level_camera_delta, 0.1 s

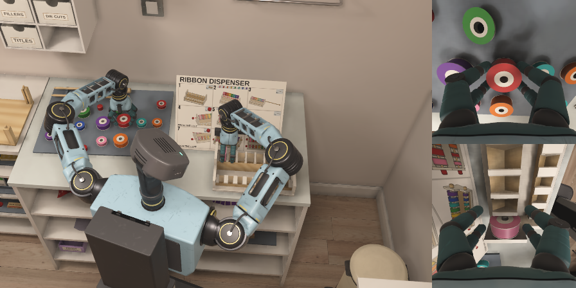R 78 1444 1154, -1 100 0, -7 0 -100, 66, tips 19 -41 131, 19 41 131, -19 42 131, -19 -42 131. L -346 1507 1364, 0 100 0, 100 0 3, 39, tips 19 27 130, 19 -28 131, -19 -29 131, -19 29 131. Base. Camera 1544, 2 77 64, 100 -2 0

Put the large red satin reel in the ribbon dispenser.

R482473506501502508501t500499500i500500500m500500500r500500500 L518466487499503491485t500487497i500520494m500522494r500478493 B500500500
